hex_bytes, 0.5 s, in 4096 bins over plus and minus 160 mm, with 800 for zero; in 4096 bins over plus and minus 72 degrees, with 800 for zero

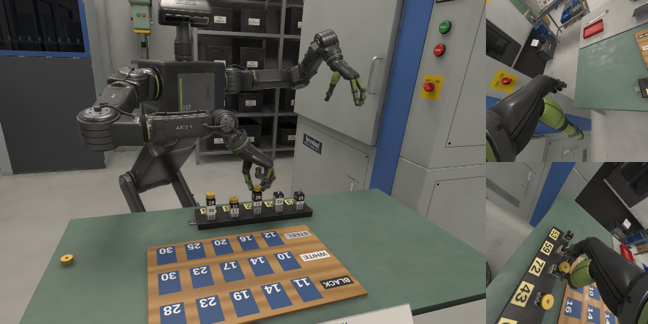R 53 367 806, 0 100 0, 98 0 22, 18, tips 14 31 124, 24 64 125, 6 64 125, -10 41 57, -21 41 52. L 354 144 1061, 0 100 0, -71 0 70, 96, tips 15 12 123, 21 -106 124, 4 -106 125, -13 -107 122, -28 -104 102. Base. Camera 480, 1 34 94, 100 -3 0

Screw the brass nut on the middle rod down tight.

7F98137FD7F67FFDC9F607F77B681680783380F80282880B8048117F38008008007FB7FF802800800800000800800800800800800800800800800800800800800800800800800
